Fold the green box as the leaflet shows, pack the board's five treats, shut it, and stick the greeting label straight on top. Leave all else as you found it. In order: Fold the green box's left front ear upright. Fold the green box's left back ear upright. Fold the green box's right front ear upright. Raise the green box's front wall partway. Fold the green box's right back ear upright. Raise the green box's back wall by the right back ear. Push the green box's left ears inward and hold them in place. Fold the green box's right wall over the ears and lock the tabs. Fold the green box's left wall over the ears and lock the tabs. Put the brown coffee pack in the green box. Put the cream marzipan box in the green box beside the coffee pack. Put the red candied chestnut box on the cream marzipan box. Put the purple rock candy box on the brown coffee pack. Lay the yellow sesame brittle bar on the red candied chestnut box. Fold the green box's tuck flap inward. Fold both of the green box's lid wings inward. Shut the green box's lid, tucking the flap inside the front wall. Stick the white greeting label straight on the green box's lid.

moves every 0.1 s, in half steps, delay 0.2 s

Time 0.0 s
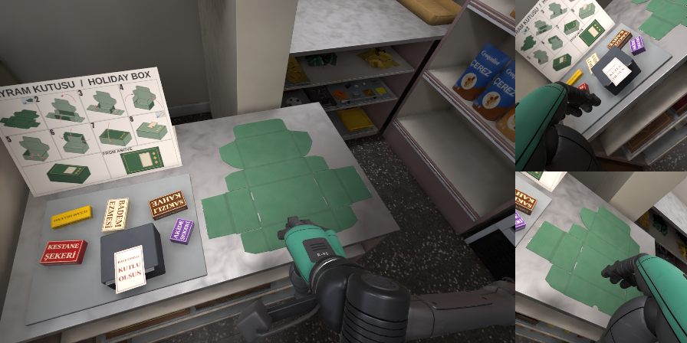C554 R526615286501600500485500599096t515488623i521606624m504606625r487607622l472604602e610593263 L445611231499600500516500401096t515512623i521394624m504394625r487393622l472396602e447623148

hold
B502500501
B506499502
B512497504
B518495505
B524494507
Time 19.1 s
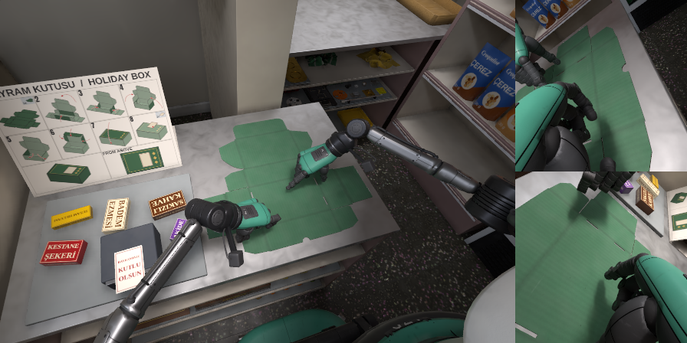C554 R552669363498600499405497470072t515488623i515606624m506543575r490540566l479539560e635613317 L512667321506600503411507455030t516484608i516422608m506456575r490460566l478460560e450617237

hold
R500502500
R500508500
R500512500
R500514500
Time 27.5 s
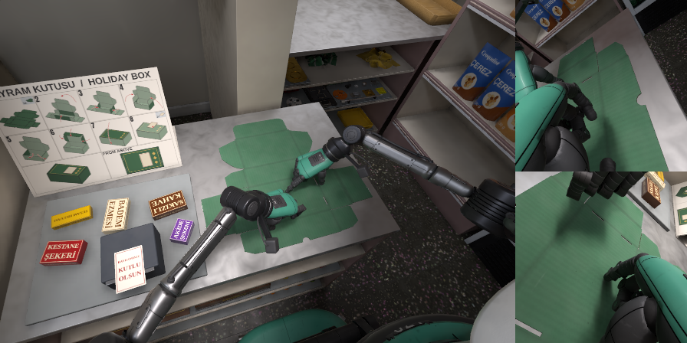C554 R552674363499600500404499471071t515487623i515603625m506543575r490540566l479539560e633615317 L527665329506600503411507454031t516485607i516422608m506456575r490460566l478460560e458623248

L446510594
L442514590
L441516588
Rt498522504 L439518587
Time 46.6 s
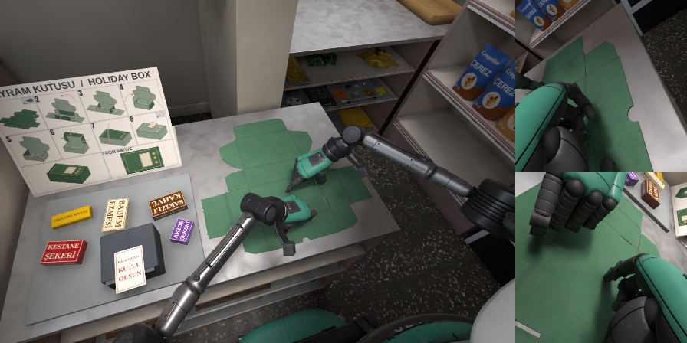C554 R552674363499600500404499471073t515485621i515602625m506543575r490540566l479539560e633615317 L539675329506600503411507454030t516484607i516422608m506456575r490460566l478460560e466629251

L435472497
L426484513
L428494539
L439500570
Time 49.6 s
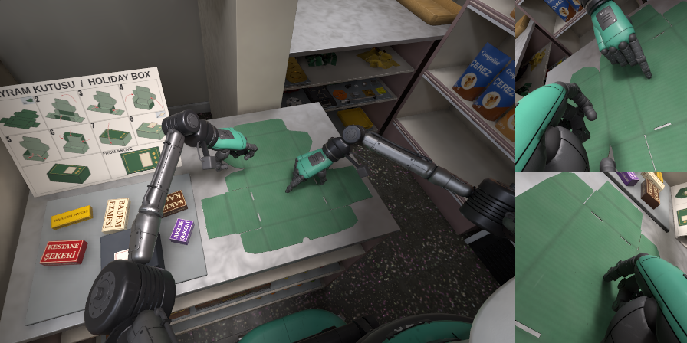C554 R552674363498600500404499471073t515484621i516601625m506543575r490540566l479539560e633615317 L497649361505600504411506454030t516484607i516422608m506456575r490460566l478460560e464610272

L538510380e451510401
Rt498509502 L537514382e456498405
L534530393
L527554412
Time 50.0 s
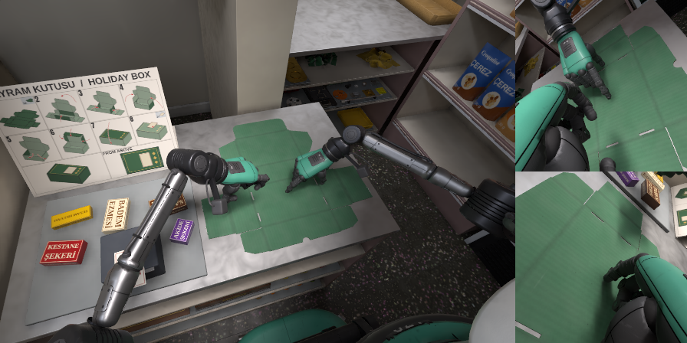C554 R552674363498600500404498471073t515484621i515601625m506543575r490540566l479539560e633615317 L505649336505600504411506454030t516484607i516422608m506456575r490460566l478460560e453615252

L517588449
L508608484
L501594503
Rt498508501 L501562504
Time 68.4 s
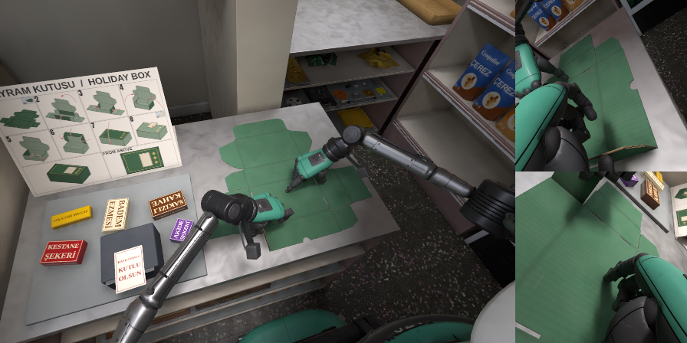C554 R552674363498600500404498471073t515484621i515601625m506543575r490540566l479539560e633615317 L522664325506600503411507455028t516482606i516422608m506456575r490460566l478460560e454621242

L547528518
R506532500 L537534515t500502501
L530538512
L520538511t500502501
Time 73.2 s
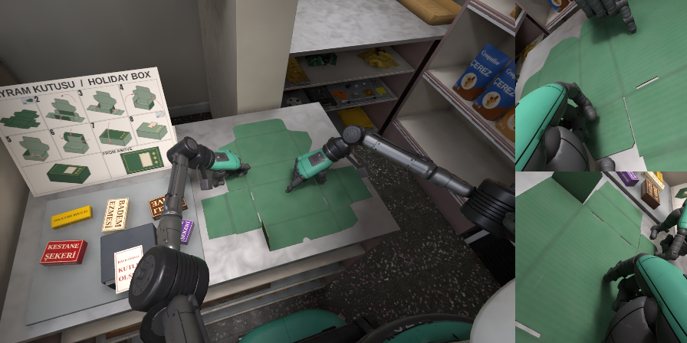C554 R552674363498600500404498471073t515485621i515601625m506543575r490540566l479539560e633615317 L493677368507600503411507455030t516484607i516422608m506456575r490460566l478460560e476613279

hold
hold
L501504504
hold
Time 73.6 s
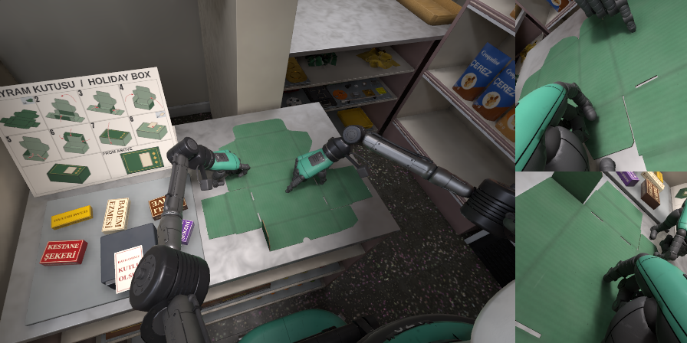C554 R552674363498600500404498471073t515485621i515601625m506543575r490540566l479539560e633615317 L492677368506600503411507455031t516485607i516422608m506456575r490460566l478460560e476613279

hold
hold
hold
hold
Lt500499500
hold
hold
Rt499508502
Lt500501500
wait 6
Rt499508501
hold
hold
hold
hold
hold
Rt499508502
L503504503
L509506505500498500500
L512508508t501500500
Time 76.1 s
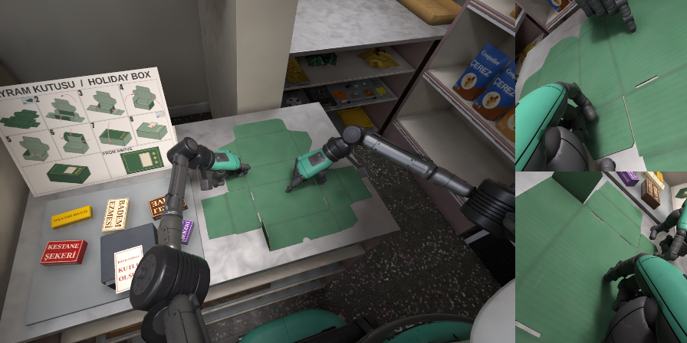C554 R552674363498600500404498471073t515485621i515601625m506543575r490540566l479539560e633615317 L493677368507600503411507455031t516485607i516422608m506456575r490460566l478460560e476613279

L516508510
L516504508
L513498506500500500500
L511492506t501498500
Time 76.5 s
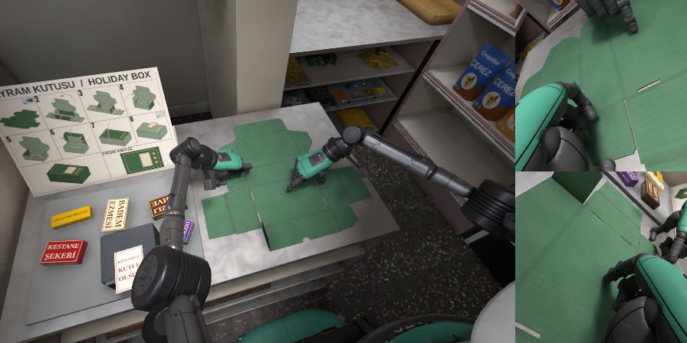C554 R552674363498600500404498471073t515484621i515601625m506543575r490540566l479539560e633615317 L494677368506600503411507454031t516485607i516422608m506456575r490460566l478460560e477613279

L511484506t501497499
Rt499509502 L513478506
L515474507t502496498
L520472509t502495497
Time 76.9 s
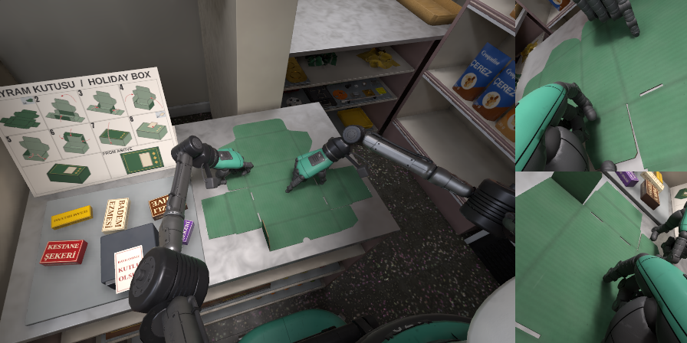C554 R551674363498600500404498471073t515484621i515600625m506543575r490540566l479539560e633615317 L495675369506600504411507454033t515487609i516422608m506456575r490460566l478460560e476614278

L526470511
L534470511
L540472513t502496498
L547482516
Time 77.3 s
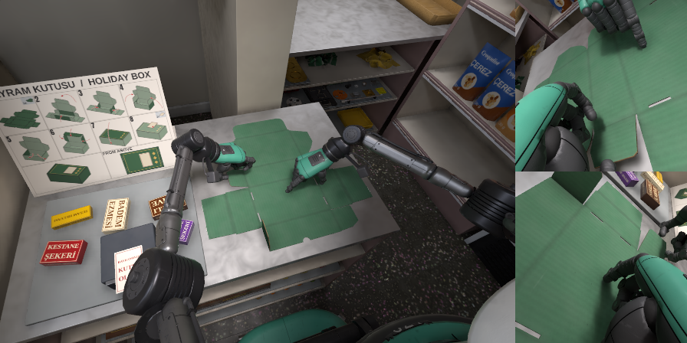C554 R551674363498600500404498471073t515484621i515600625m506543575r490540566l479539560e633615317 L497669369505600504411507454031t516485607i516422608m506456575r490460566l478460560e474613278

L553498518
L559514520
L560522522t500502500
Rt500508501 L556518523
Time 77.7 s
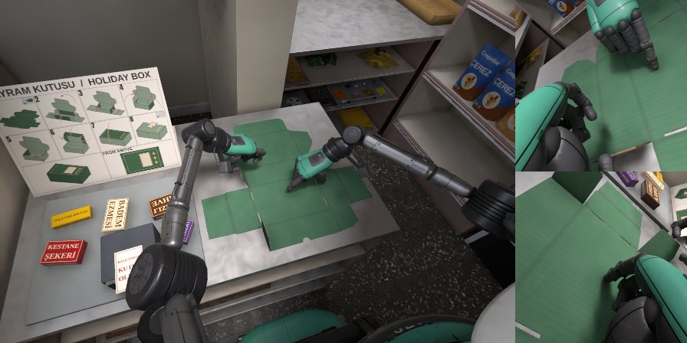C554 R552674363498600500404498471073t514484621i515600625m506543575r490540566l479539560e633615317 L505663371505600504411507454027t517481606i516422608m506456575r490460566l478460560e476612280

L551526519500500500500t499503501
L541534516
L533538515t499503500
Rt499508502 L523538514
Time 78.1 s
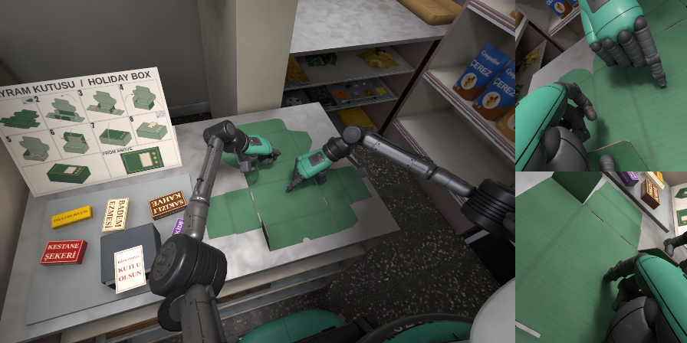C554 R552674363498600500404498471073t515485621i515601625m506543575r490540566l479539560e633615317 L516667375506600503411507454028t517482606i516422608m506456575r490460566l478460560e484612284

L517536512
L510530508
Rt499509502 Lt500501500
L494498500
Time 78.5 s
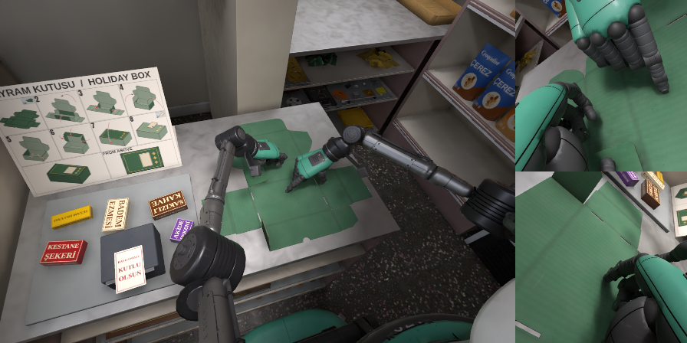C554 R552674363498600500404498471073t515484621i515601625m506543575r490540566l479539560e633615317 L522675377506600503411507454031t516484607i516422608m506456575r490460566l478460560e492611287

L480476496
Rt500509502 L462460494
L447458489
L440470484t500499500e448496478
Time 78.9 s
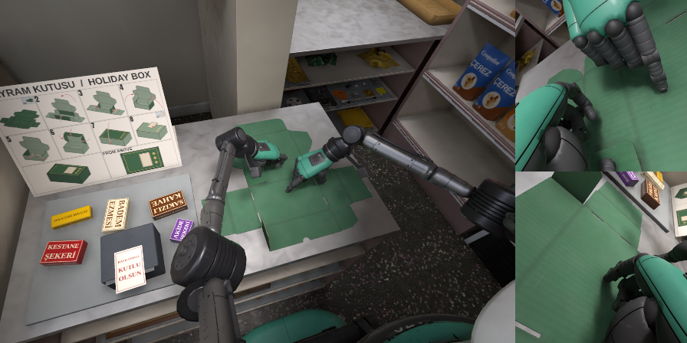C554 R552674363498600500404498471073t515485621i515601625m506543575r490540566l479539560e633615317 L521673376506600504411507454031t516485607i516422608m506456575r490460566l478460560e489612286

L440482484e454496480
L455490489
L478498497
hold
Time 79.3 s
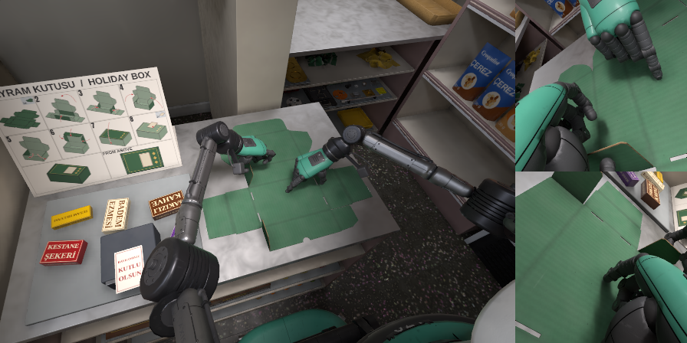C554 R552674363498600500404498471073t515485621i515601625m506543575r490540566l479539560e633615317 L509666373506600504411507454030t516484607i516422608m506456575r490460566l478460560e479612281

hold
hold
hold
hold
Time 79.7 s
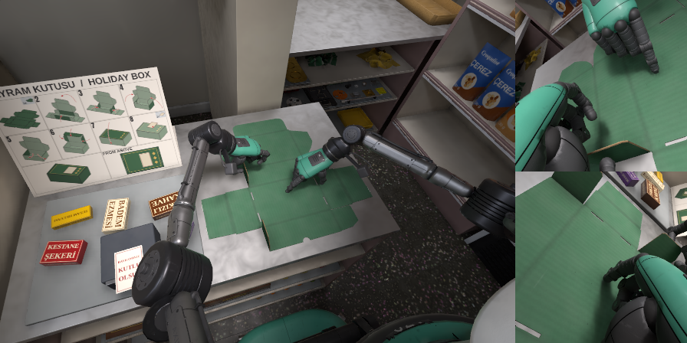C554 R552674363498600500404498471073t515485621i515601625m506543575r490540566l479539560e633615317 L507665372506600504411507454030t516484607i516422608m506456575r490460566l478460560e477612280

Rt499510502
Rt499512504i500490503 Lt500502501i500499501
R507518498t500519504i500488502 L505502485t499507509i499493510
R511500497t501521501i500486496 L515498461497498501500t499510514i499488517
R533474490497502501500t501521499i500489498 L522496440497496501500t498514515i500487515
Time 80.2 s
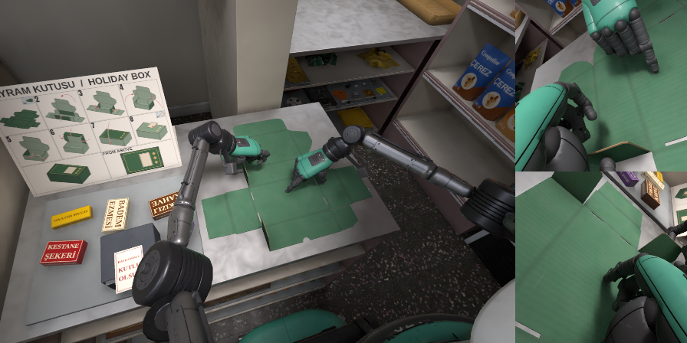C554 R552674363498600500404498471072t515485621i515600625m506543575r490540566l479539560e633615317 L507665372506600504411507454032t516485608i516421609m506456575r490460566l478460560e477612280

R561448474499506504500t501516494i500491492 L525494432497496501500t499517509i500485507
R587450453500512506500t500511487i500492486 L532494437497496501500t500516503i501488501
R599480432498516506500t502514492i501490495m500500499r500500499l500500499 L541494446t501511499i500490498
R603506420498520506500t500499500i500502499r500501500 L551496460499496502500
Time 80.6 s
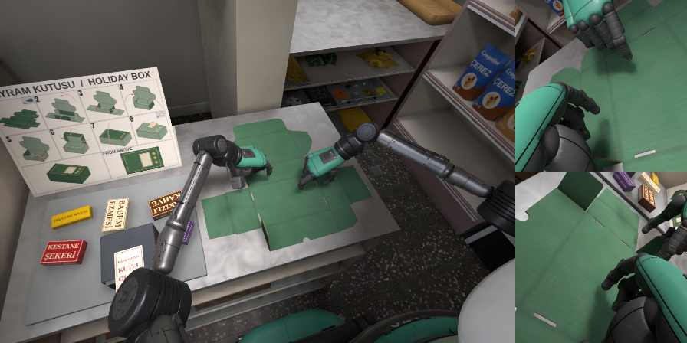C554 R560667360497600500404497474042t515508619i515585620m506543575r490540566l479539560e641613315 L511664360504600503412505452060t514504625i515401626m506456575r490460566l478460560e470618270

R601512418496520505500t500501496i501500495e618444419 L554500472i500497499
R573512440496514505500t499502498i500497499r500500499 L558502479497498501500
R535514472t499498498i500501499r500499500 L557502481497498501500
R506516494t500501496i500499496 L546510482t500501500
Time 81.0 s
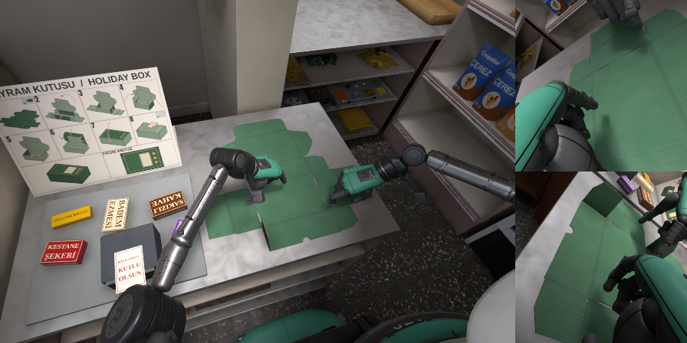C554 R580667344494600500401494486033t516513613i516580612m506544574r490541566l479539559e666606300 L521664353503600503414504450071t515511623i515396624m506456575r490460566l478460560e467621264

R497518501t500505499i501494496m500500499r500500499l500500499 L532520487498498499500
R497516501t500499499i500501499r500501500l501500500 L517526493
R500514500t500500501i500499500m500500501l500500501 L507528498
R502510501t500505499i500495498m500500499r500500499l500500499 L503528499
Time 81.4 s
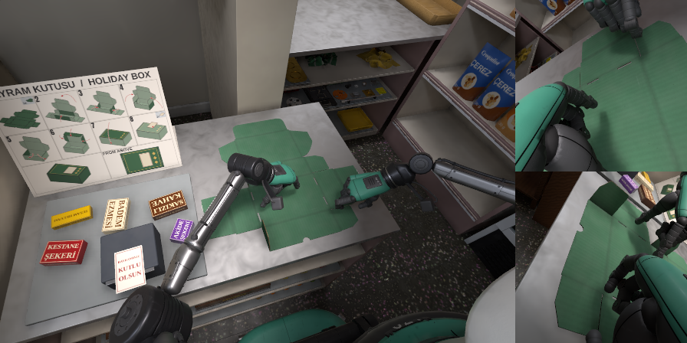C554 R582670343492600499401492488028t515517610i516576610m506544573r490540565l478539559e670603296 L530666350502600501414503448072t515512623i515395624m506456575r490460566l478460560e470623264

Rt500500497i500500497m500500501r500500501l500500501 L500528500
Rt500502499i500499500m500500499r500500499l500500499 L498522499
Rt501497498i500505499m500500501r500500501l501500501
hold
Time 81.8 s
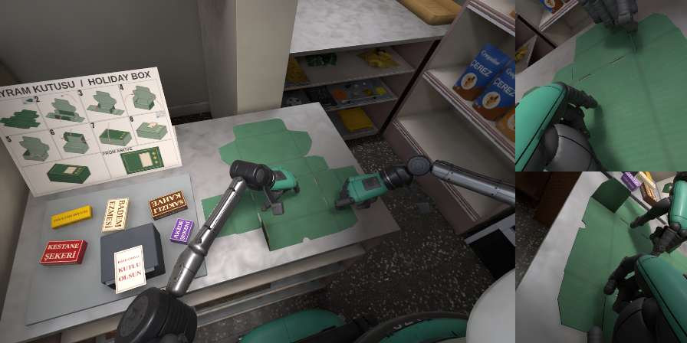C554 R582672343493600499401493488026t515518609i516575608m506543573r490540566l478539559e670604296 L530672350502600501414503449072t515512623i515395624m506456575r490460566l478460560e471625264

Ri500502499
Rt500499499
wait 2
L501496498
hold
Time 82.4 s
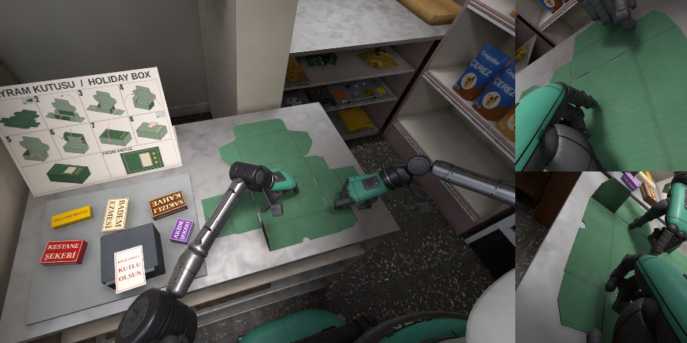C554 R582672343493600499401493488030t516516607i516578608m506544574r490540566l479539560e670604296 L530672349502600501414503449072t515512623i515395624m506456575r490460566l478460560e472625263

hold
hold
L501502498
L501508498
L500512500
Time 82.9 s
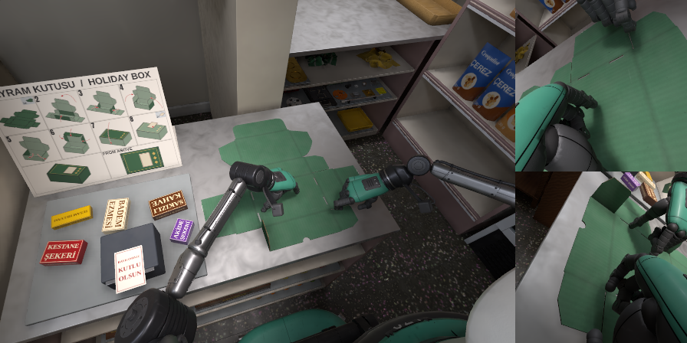C554 R582672343493600499401493488030t516516607i516578608m506544574r490540566l479539560e670604296 L530672349502600501414503449072t515512623i515395624m506456575r490460566l478460560e471625263

L500514500
L500514500
L498518499
L498520499t500498501
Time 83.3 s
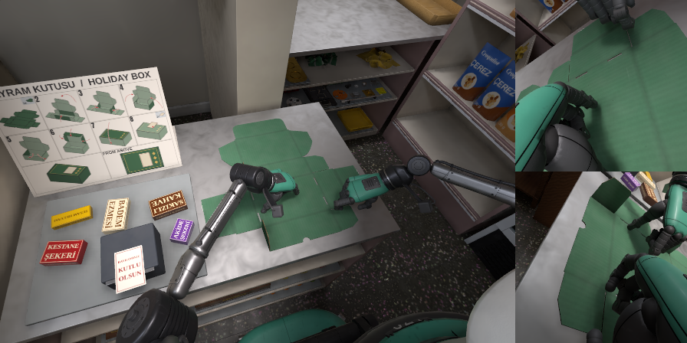C554 R582672343493600499401493488030t516516607i516578608m506544574r490540566l479539560e670604296 L530674349502600501414503449073t515514622i515395624m506456575r490460566l478460560e472626263

Lt500497501
Lt500496502
L497518497501500498500t500495502
Lt500494502
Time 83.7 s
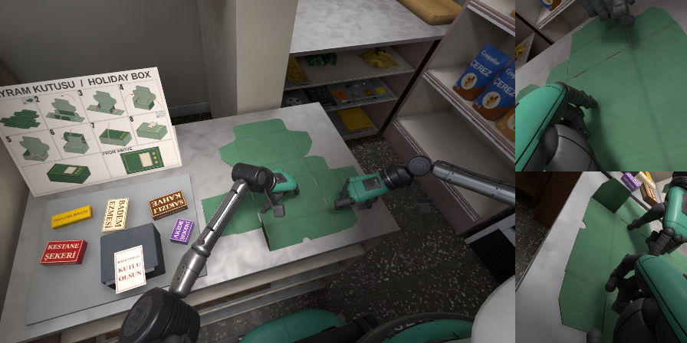C554 R582672342492600499401492488030t516516607i516578608m506544574r490540566l479539560e670604296 L531674349501600501414501448075t515516622i515394624m506456575r490460566l478460560e472626264

hold
R500502500 L497520497501500496500t501493502
R500506500 L496522499
R500510500 L496526499t501492502
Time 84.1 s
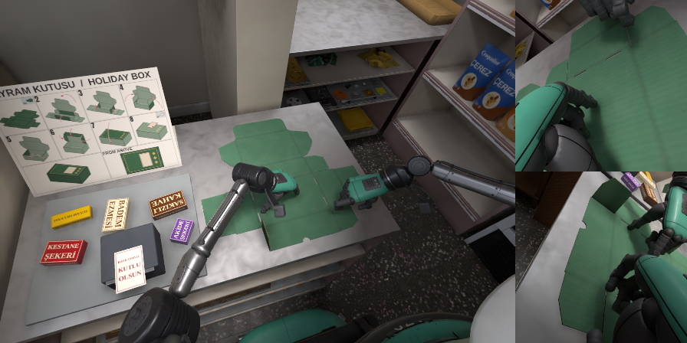C554 R582672342493600499401492488030t516516607i516578608m506544574r490540566l479539560e670604296 L531674349500600501414501448075t515515622i515394624m506456575r490460566l478460560e472626264

R500512500 L497528497t501491503
R500512500501502498500
R501512503 L495528496t501489503
R501512503 L495530496t501489503
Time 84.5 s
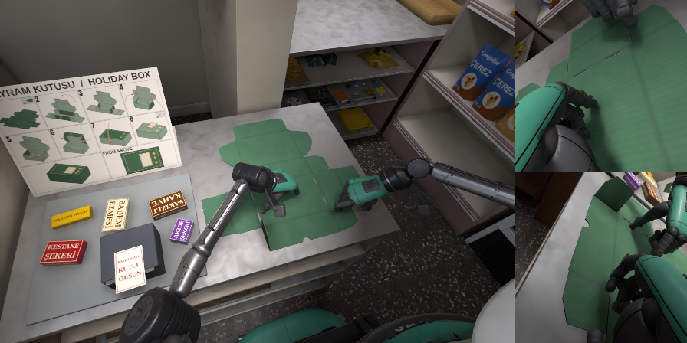C554 R583674342493600499401493488030t516516607i516578608m506544574r490540566l479539560e669605296 L531674350500600501415501448076t515516622i515394624m506456575r490460566l478460560e473626264

R501514503 Lt501489503
R500512500 Lt500488504
R499510502 Lt500487504
R499508502 Li499502501
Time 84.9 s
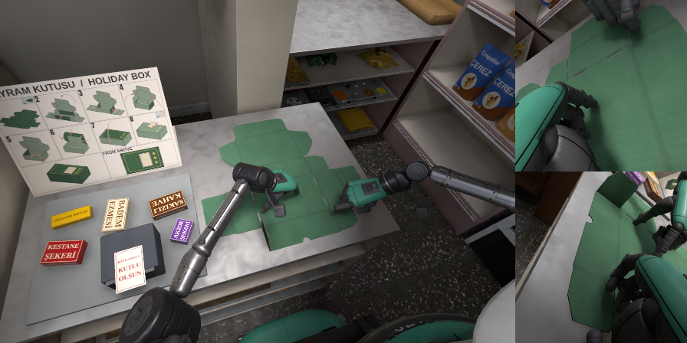C554 R583676342493600500401493488030t516516607i516578608m506544574r490540566l479539560e669606296 L530674350500600501415500448076t515515622i515394623m506456575r490460566l478460560e473626264

R499508504 Lt500486504
R499508504
R499502504 Lt501486504
hold
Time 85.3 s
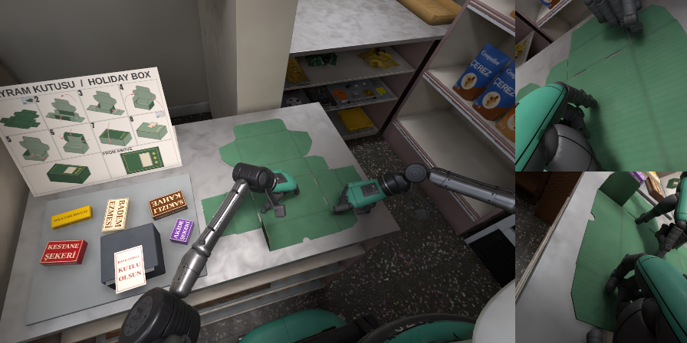C554 R583677341493600500401493488030t516516607i516578608m506544574r490540566l479539560e669606296 L530674349500600501415500448075t515514622i515394623m506456575r490460566l478460560e473626264

Lt501485504i500503501
hold
Rt499499500 Lt501484504
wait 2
R494504504 Lt501483504i500504501
R489506503497498501500
R483506501
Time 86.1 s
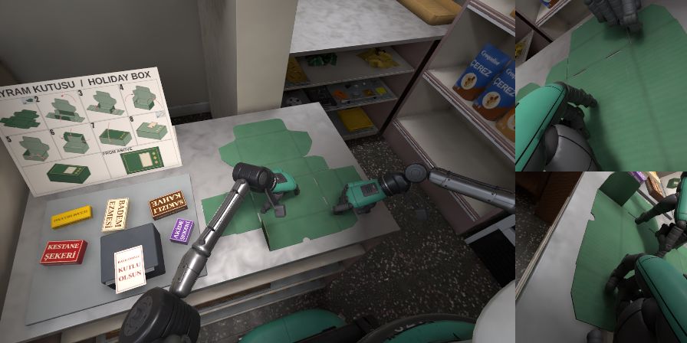C554 R583677342493600500401493488031t516515607i516578608m506544574r490540566l479539560e669606296 L530674349499600501415500448074t515514622i515393623m506456575r490460566l478460560e473625264

R482504498 Lt501482505i500505502
R485500499
R490494499t501500500
R492486499 Lt501481504i500505501
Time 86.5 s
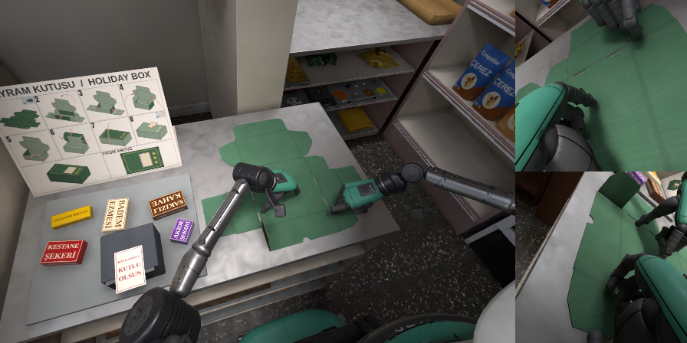C554 R581677341493600499401493488031t515515607i516578608m506544574r490540566l479539560e668607297 L530674349499600501415500448074t515514622i515393623m506456575r490460566l478460560e473625264

R492480499 Lt501481505i500505501
R488476498t502502499
R486472497 Lt500480505
R480468496t502503499 Li499507502
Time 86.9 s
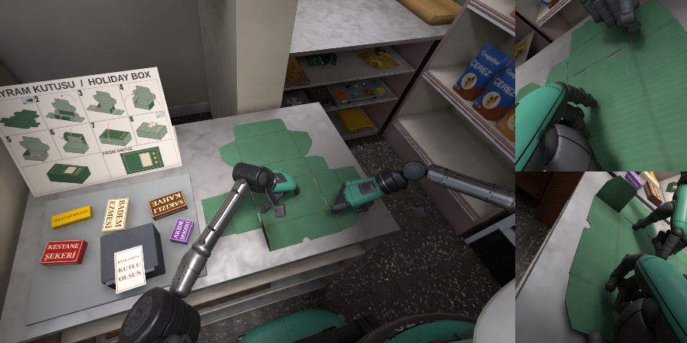C554 R580674341493600499401493487032t515514608i516578608m506544574r490540566l479539560e668607297 L530674350499600501415500448074t515514622i516394623m506456575r490460566l478460560e473626264

R475466494 Li499509503
R467466491t502504499 Lt501480505i500510503
R461470489 Lt501479505i500512503
R453484489t502503499 Li500512503
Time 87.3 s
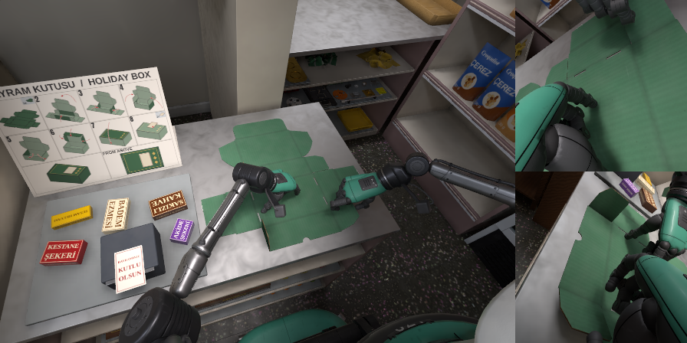C554 R577667340493600500401493487031t515514607i516578608m506544574r490540566l479539560e669605297 L530674349500600501415500448074t515514622i515394623m506456575r490460566l478460560e473626264

R448500487 Li500512503
R441514482 Lt501478504i501513503
R436526483 Lt501479504i501512503
R441522487
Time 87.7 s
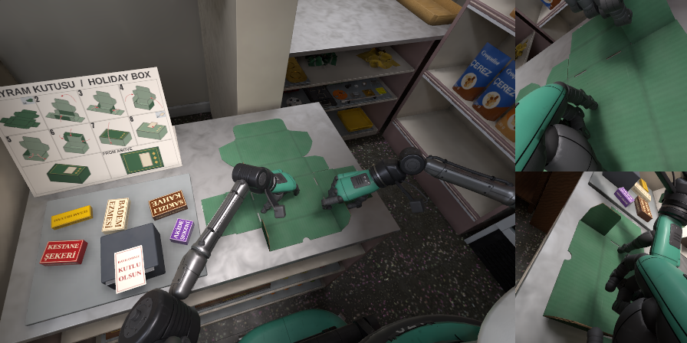C554 R569663337494600499401494487029t517517606i516578608m506544574r490540566l479539560e666606300 L530674349500600501415501448072t515513623i515397624m506456575r490460566l478460560e472626264

R449526487t500499500
R461534489 Lt500478504
R470536494 Lt500478505
R478538497t499499501 L499530497
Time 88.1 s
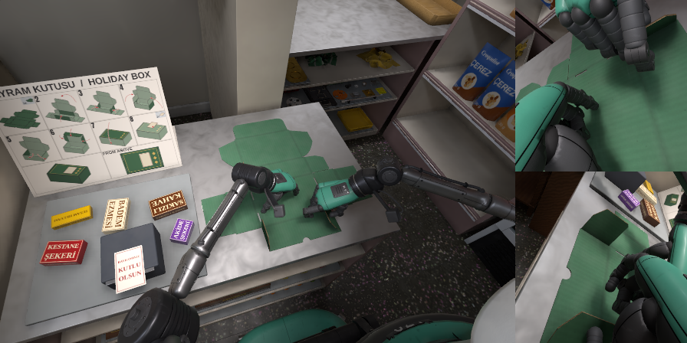C554 R558669334493600499401493487029t517517607i516578608m506544574r490540566l479539560e658613303 L530674349500600501415501448072t515513622i515398625m506456575r490460566l478460560e472626264

R483534501t499498501 Lt500477505
R491524501
R499508504t499499500
R511488506t499499500
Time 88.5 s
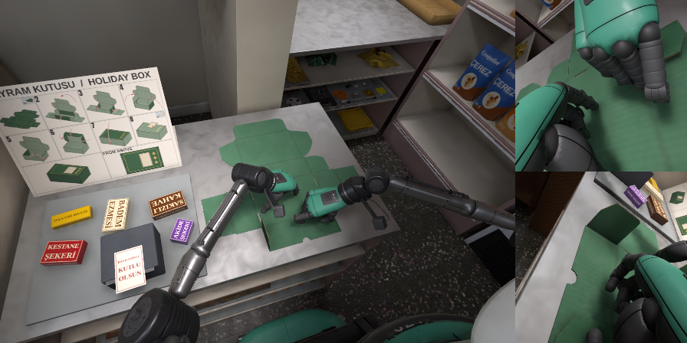C554 R553675333493600499401493488030t516516607i516578608m506544574r490540566l479539560e654617303 L530674350500600501415501448071t515513623i515398625m506456575r490460566l478460560e472626264

R526464511
R542454518
R554460522
R551462519t500501500e537460496 Lt500478504
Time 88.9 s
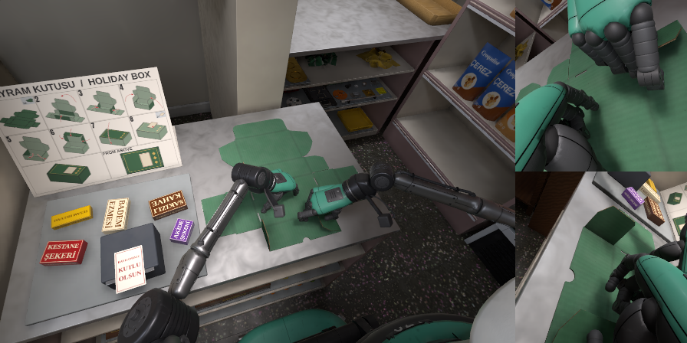C554 R557671334493600499401493488031t516515607i516578608m506544574r490540566l479539560e656616303 L530674350501600501415501448071t515513623i515398625m506456575r490460566l478460560e472626264

R539458515
R520454511
R504456506
R499470504 Lt500478505
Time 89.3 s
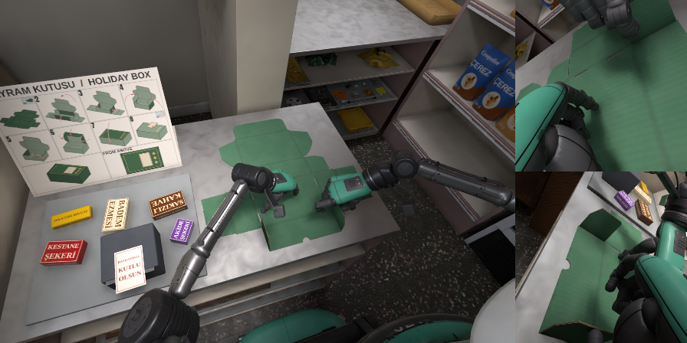C554 R566662337493600499401493488030t515516607i516578608m506544574r490540566l479539560e664608301 L530674349500600501415501448071t515513623i515399625m506456575r490460566l478460560e472626264

hold
hold
Lt500478505i501510502
hold
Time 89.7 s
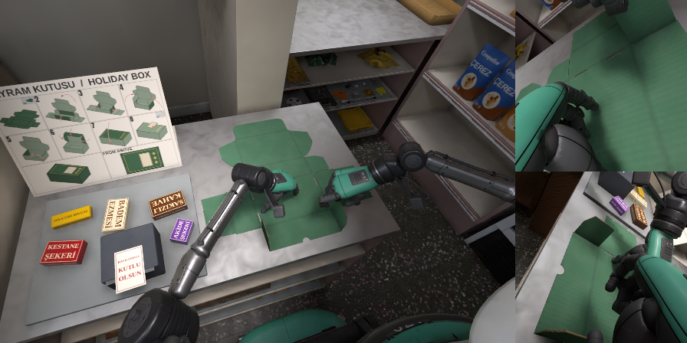C554 R566657337493600499401493488030t515516607i516578608m506544574r490540566l479539560e665606302 L530674349501600501415501448071t515513623i515399625m506456575r490460566l478460560e472626264

hold
R498502506
R497504508
Lt500479504
hold
R499502504
